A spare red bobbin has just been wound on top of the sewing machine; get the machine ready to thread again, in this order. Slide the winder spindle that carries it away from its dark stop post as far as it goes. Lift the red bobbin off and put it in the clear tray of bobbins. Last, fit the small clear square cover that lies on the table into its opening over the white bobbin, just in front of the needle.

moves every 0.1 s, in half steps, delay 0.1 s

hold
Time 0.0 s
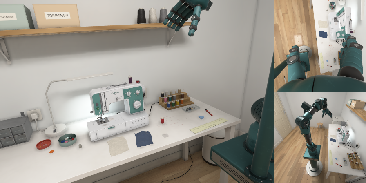C519 R546496423450586508472475593126t500424645i535574647m512574647r488574647l465574647

Ri500503499l500503499
Ri500511495l500511495
Ri500517491l500517491
Ri500520489l500520489
hold
Ri500513490l500513490
Ri500507494l500507494
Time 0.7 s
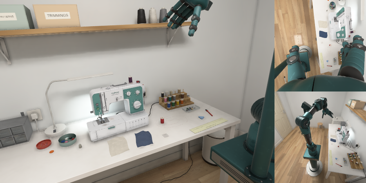C519 R546496423450586508472475593126t500424644i535597634m512574647r488574647l465597634

Ri500504497l500504497
Ri500505496l500505496
R494502506498504499500t500504500m500496500r500496500
R487508515497508501500t500507500m500493500r500493500
R471518532493518501500t500510500m500490500r500490500
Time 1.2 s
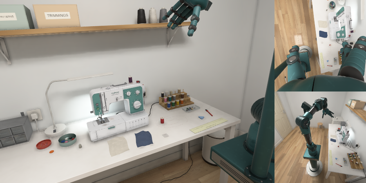C519 R546496424450586508474476593126t500426645i535601631m512571647r488571647l465601631

R455526550488530500500t500511500m500490500r500490500
R439538571485542498500t500510499m500489499r500489499
R432544583484548500500t500508499m500489499r500489499
R430552594483550502500t500507500m500489500r500489500
R436552597483548502500t500506500m500490500r500490500
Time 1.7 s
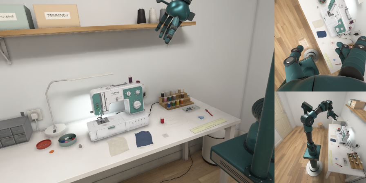C519 R530507443454588514511490599096t500439645i535601631m512553646r488553646l465601631

R440556597485546503500t500507499m500489498r500489498
R440558597486544501500t500508499m500489494r500489494
R445560597487542502500t500509499m500495498r500495498
R448564599487542502500t500510499m500497496r500497496
R456564597487540502500t500510496m500499498r500499498
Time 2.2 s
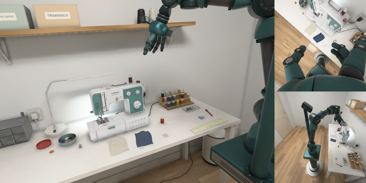C519 R516521467460590518546503589076t500447644i535601631m512541643r488541643l465601631

R459570596488538500500t500506497m500499499r500499499
R462572598490536501500t500507501i500499500m500493499r500493499l500499500
R466574596491534504500t500503499i500501499m500500499r500500499l500501499
R472574594491534504500t500505499m500498500r500498500
R476572587492532502500t500512497i500501499m500495500r500495500l500501499
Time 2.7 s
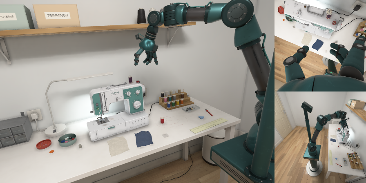C519 R505542495466592521575513565063t500457642i535599632m512538641r488538641l465599632

R482566577493528501500t500517496i500497502m500490499r500490499l500497502
R486558568495524501500t500499497i500504496m500503500r500503500l500504496
R490548554495520501500i500504496m500506500r500506500l500504496
R494538543497516501500i500509492l500509492
R496528528497510501500
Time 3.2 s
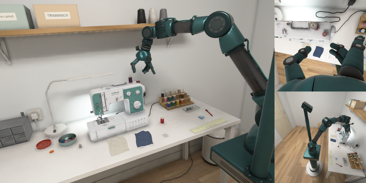C519 R502557512470593522587517547059t500461639i535598633m512538641r488538641l465598633

R498518520499506502500
R499508511i500504497l500504497
R499502502500502500500
Ri500501499l500501499
R500500500
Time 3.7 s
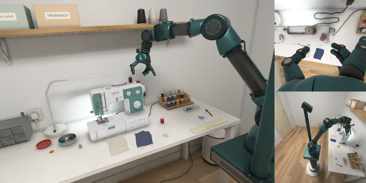C519 R502559515470593523588518544062t500458639i535603629m512539641r488539641l465603629

hold
R498504503498500496500t500504495m500497495r500497495
R497508505495500493500t500507490m500493490r500493490
R493518512488500484500t500510490m500490490r500490490
R489526519481500473500t500509493m500490494r500490494
R484538523478498469500t500507496m500489498r500489498
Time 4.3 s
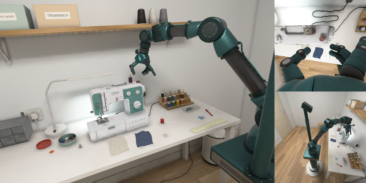C519 R501561517478596517589513543047t500466631i535603629m512531631r488531631l465603629

R486536520479498472500m500489500r500489500
R491532516482500476500t500503500m500495500r500495500
R493532512487500483500t500503501m500495500r500495500
R496528507492500491500t500504502
R497522501496500495500t500507502
